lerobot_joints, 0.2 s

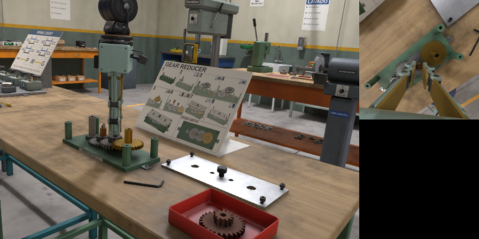R joints 13 27 124 0 29 33, 620 -133 91, 0 0 -100, -72 -70 0, 18. Torso joints 81. Base. Camera 37 -883 356, 74 63 -24, 66 -75 7
{"j1.pos": 12.7, "j2.pos": 27.1, "j3.pos": 123.7, "j4.pos": 0.2, "j5.pos": 29.3, "j6.pos": 32.9, "grip.pos": 10, "t1.pos": 81.1, "forward.pos": 0.0, "left.pos": 0.0, "turn_left.pos": 0.0}

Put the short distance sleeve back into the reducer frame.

{"j1.pos": 12.7, "j2.pos": 27.6, "j3.pos": 124.0, "j4.pos": 0.2, "j5.pos": 28.4, "j6.pos": 32.8, "grip.pos": 0, "t1.pos": 81.1, "forward.pos": -0.1, "left.pos": -0.1, "turn_left.pos": 0.0}
